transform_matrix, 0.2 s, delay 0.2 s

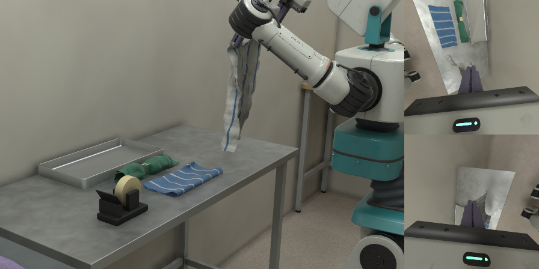R 480 -130 1248, 50 4 -87, -87 0 -50, 2. L 479 80 1229, 50 -3 -87, 87 -1 50, 3. Base. Camera -417 1601 1446, 53 -80 -28, -83 -56 3
right matrix: 0.017 -0.868 0.497 0.480 -0.999 0.002 0.036 -0.130 -0.032 -0.497 -0.867 1.248; gripper: 0.002
left matrix: 0.022 0.868 0.497 0.479 0.999 -0.006 -0.034 0.080 -0.027 0.497 -0.867 1.229; gripper: 0.003
base: 0.000 0.000 0.000

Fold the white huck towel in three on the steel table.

right matrix: 0.019 -0.889 0.457 0.430 -0.999 -0.002 0.038 -0.130 -0.033 -0.457 -0.889 1.246; gripper: 0.003
left matrix: 0.017 0.889 0.458 0.430 1.000 -0.003 -0.031 0.080 -0.026 0.458 -0.889 1.227; gripper: 0.000
